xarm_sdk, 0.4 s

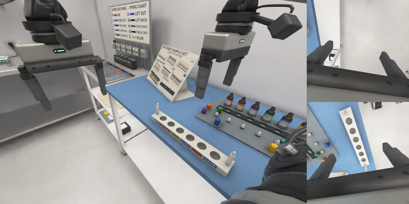R 259 -341 282, 0 0 -100, 0 100 0, 110. L 427 -45 270, 0 0 -100, 0 100 0, 110. Base. Camera 114 -51 420, 69 -47 -55, -57 -82 0
right.set_servo_cartesian([259.2, -340.9, 281.9, -180.0, 0.1, 180.0])
right.set_gripper_position(850)
left.set_servo_cartesian([426.6, -44.8, 269.5, 179.9, -0.1, -180.0])
left.set_gripper_position(850)
base.move(0.0, 0.0, 0.0)

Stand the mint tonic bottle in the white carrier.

right.set_servo_cartesian([259.1, -340.7, 282.0, -179.9, 0.0, 180.0])
left.set_servo_cartesian([426.5, -44.5, 269.6, 180.0, 0.0, -180.0])
base.move(0.0, 0.0, -11.9)
